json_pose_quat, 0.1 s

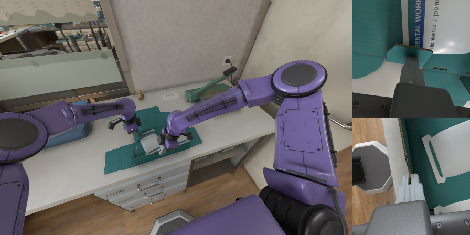R 412 -51 67, 2 38 -92, 100 2 2, 3. L 575 65 36, 0 0 -100, -100 -2 0, 0. Base. Camera 125 -26 599, 65 -22 -73, -32 -95 0
{"right": {"position": [0.412, -0.051, 0.067], "rotation": [0.131, -0.686, -0.701, -0.145], "gripper": 0.003}, "left": {"position": [0.575, 0.065, 0.036], "rotation": [0.001, -0.715, 0.700, 0.003], "gripper": 0.000}, "base": [0.000, 0.000, 0.000]}

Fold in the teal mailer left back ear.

{"right": {"position": [0.412, -0.050, 0.061], "rotation": [0.132, -0.684, -0.704, -0.138], "gripper": 0.000}, "left": {"position": [0.578, 0.059, 0.022], "rotation": [0.000, -0.715, 0.700, 0.002]}}
